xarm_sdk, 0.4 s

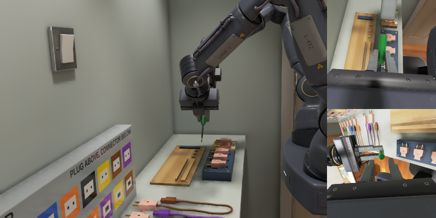R 418 -59 247, 0 71 -71, 0 -71 -71, 32. L 420 5 192, 0 -70 -71, -100 0 0, 14. Base. Camera 269 1054 417, 25 -95 -18, -97 -25 -5
right.set_servo_cartesian([418.1, -59.4, 246.9, -134.9, -0.1, -0.1])
right.set_gripper_position(247)
left.set_servo_cartesian([419.9, 4.7, 191.9, 179.7, -44.7, -89.6])
left.set_gripper_position(111)
base.move(0.0, 0.0, 0.0)

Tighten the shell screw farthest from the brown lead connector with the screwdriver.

right.set_servo_cartesian([419.2, -35.2, 221.9, -134.4, 0.0, 0.4])
left.set_servo_cartesian([420.1, 4.8, 191.7, 179.7, -44.7, -89.8])
left.set_gripper_position(0)
